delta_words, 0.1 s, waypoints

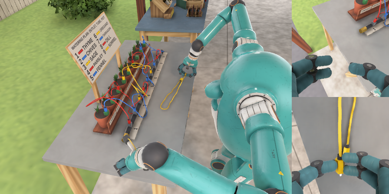R 185 886 1238, -28 96 9, -89 -29 34, 7, tips 0 -14 128, 12 11 131, -12 11 130. L -118 681 466, -43 76 49, 76 0 65, 26, tips 0 22 130, 12 -21 131, -12 -21 131. Base. Camera 933, -5 65 76, 100 8 0

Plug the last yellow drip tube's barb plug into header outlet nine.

R left 30 up 50 away 50 tipaway 17 ccw 25 tipleft 12 close 7t500516490i500484490m500485491 L left 1 near 1 tipaway 0t500501500i500499500m500500500 B500501500
